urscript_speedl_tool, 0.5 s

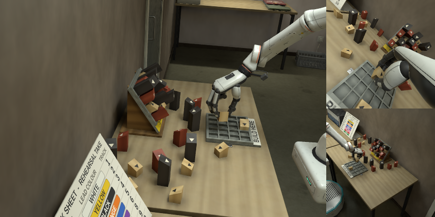R 306 705 1442, -1 100 -2, -99 -1 -15, 33, tips 21 38 176, 34 93 178, 8 93 178, -15 61 80, -31 59 72. Base. Camera 814, 3 44 90, 100 -6 0

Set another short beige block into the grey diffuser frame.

speedl(in_tool([-0.155, 0.025, 0.061, -0.01, 0.00, 0.45]), a=5)
rq_move(220)
set_thumb([0.000, 0.000, 0.000])
set_index([0.000, 0.000, 0.000])
set_middle([0.000, 0.000, 0.000])
set_ring([0.000, 0.000, 0.000])
set_little([0.000, 0.000, 0.000])
set_base([0.000, 0.000, 0.000])
